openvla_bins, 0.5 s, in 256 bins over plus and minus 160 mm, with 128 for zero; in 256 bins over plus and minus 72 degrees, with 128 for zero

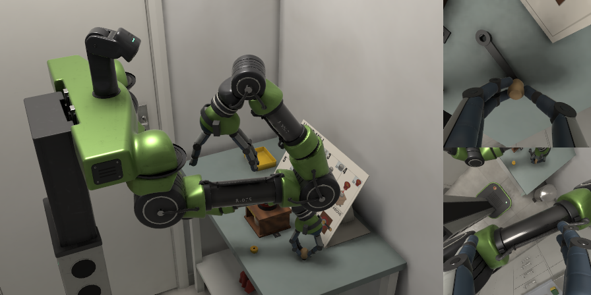R 5 33 1285, 8 82 56, 98 3 -19, 126, tips 0 -75 146, 12 74 147, -12 74 147. L 280 350 1830, -3 87 50, 89 24 -37, 15, tips 0 17 144, 12 -15 147, -12 -16 146. Base. Camera 2103, -4 -84 -54

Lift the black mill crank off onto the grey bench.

128 128 128 128 128 128 255 128 128 128 128 128 128 128 128 128 128 128 128 128 128 128 56 128 141 132 128 113 132 128 114 132 128 128 128
